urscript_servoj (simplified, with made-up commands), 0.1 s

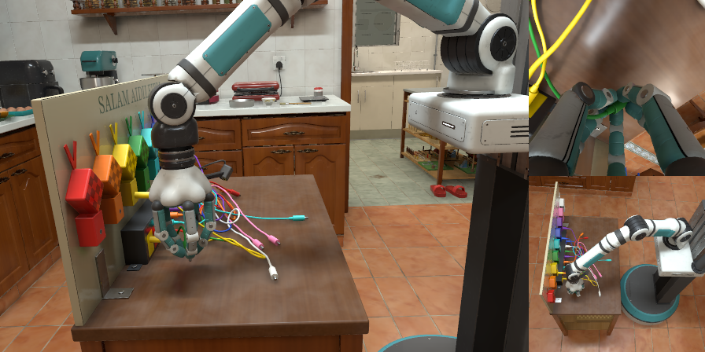R joints -22 58 73 4 50 -59, 665 253 862, -2 4 -100, 21 98 4, 12, tips 0 -12 145, 12 -5 146, 11 15 145, -7 9 146, -10 -3 145. Torso joints 722. Base. Camera 515 908 1184, 1 -96 -28, -100 0 -4
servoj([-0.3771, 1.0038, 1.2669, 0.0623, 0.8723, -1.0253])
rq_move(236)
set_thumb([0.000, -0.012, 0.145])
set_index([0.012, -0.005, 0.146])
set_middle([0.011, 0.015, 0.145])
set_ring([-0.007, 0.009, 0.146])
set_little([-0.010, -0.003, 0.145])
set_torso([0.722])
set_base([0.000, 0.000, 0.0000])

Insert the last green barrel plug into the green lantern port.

servoj([-0.3767, 0.9171, 1.3648, 0.0704, 0.8102, -0.9643])
rq_move(217)
set_thumb([0.000, 0.017, 0.120])
set_index([-0.029, 0.009, 0.102])
set_middle([-0.012, -0.017, 0.112])
set_ring([0.018, -0.025, 0.103])
set_little([0.029, 0.009, 0.105])
set_base([0.000, 0.000, 0.0001])
